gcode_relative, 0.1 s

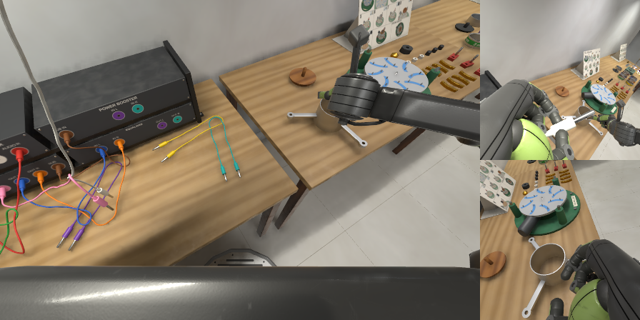R 524 -243 268, 70 23 -67, 17 -97 -17, 14, tips 17 27 106, 17 68 108, 6 44 74, -10 40 66, -22 39 59. L 296 163 585, 0 -84 -54, -100 0 0, 0, tips 20 -36 105, 19 -56 107, 7 -45 62, -10 -43 55, -22 -42 50. Base. Head 0 58. Camera 91 1 641, 52 0 -85, 0 -100 0

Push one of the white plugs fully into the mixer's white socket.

T1 G91 G1 X0.0 Y0.0 Z0.0 A0.0 B0.0 C0.0 S14.3
T2 G91 G1 X0.0 Y0.0 Z0.0 A0.0 B0.0 C0.0 S0.4
